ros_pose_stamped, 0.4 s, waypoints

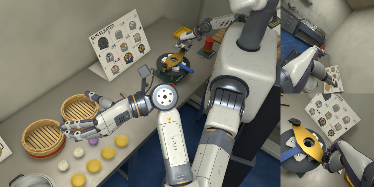R 334 -563 136, 0 0 -100, 100 1 0, 21, tips 14 27 124, 25 63 126, 6 64 125, -10 43 56, -22 42 51. L 439 474 666, 97 -4 -22, -3 -100 4, 96, tips 15 12 123, 21 -106 124, 4 -106 125, -13 -107 122, -28 -104 102. Base. Camera 158 839 1220, 20 -64 -74, -94 -35 4
right_pose: {position: {x: 0.3343, y: -0.5631, z: 0.1359}, orientation: {x: 0.705, y: 0.709, z: 0.001, w: 0.000}}
right_gripper: {position: 0.0213}
right_thumb: {thumb_x: 0.0141, thumb_y: 0.0272, thumb_z: 0.1238}
right_index: {index_x: 0.0247, index_y: 0.0627, index_z: 0.1256}
right_middle: {middle_x: 0.0056, middle_y: 0.0643, middle_z: 0.1251}
right_ring: {ring_x: -0.0103, ring_y: 0.0428, ring_z: 0.0557}
right_little: {little_x: -0.0219, little_y: 0.0417, little_z: 0.0509}
left_pose: {position: {x: 0.4390, y: 0.4736, z: 0.6664}, orientation: {x: 0.781, y: 0.002, z: 0.624, w: 0.025}}
left_gripper: {position: 0.0960}
left_thumb: {thumb_x: 0.0150, thumb_y: 0.0120, thumb_z: 0.1231}
left_index: {index_x: 0.0211, index_y: -0.1056, index_z: 0.1242}
left_middle: {middle_x: 0.0040, middle_y: -0.1062, middle_z: 0.1253}
left_ring: {ring_x: -0.0126, ring_y: -0.1069, ring_z: 0.1215}
left_little: {little_x: -0.0282, little_y: -0.1044, little_z: 0.1022}
base: {forward: 0.0000, left: 0.0000, turn_left: 0.000}

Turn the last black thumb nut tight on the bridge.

right_pose: {position: {x: 0.3344, y: -0.5647, z: 0.1357}, orientation: {x: 0.875, y: 0.485, z: 0.000, w: -0.001}}
right_gripper: {position: 0.0062}
right_thumb: {thumb_x: 0.0165, thumb_y: 0.0406, thumb_z: 0.1204}
right_index: {index_x: 0.0230, index_y: 0.0548, index_z: 0.1232}
right_middle: {middle_x: 0.0056, middle_y: 0.0578, middle_z: 0.1226}
right_ring: {ring_x: -0.0106, ring_y: 0.0431, ring_z: 0.0555}
right_little: {little_x: -0.0213, little_y: 0.0412, little_z: 0.0516}
left_pose: {position: {x: 0.4382, y: 0.4740, z: 0.6666}, orientation: {x: 0.781, y: 0.002, z: 0.624, w: 0.025}}
base: {forward: 0.0001, left: 0.0001, turn_left: 0.000}
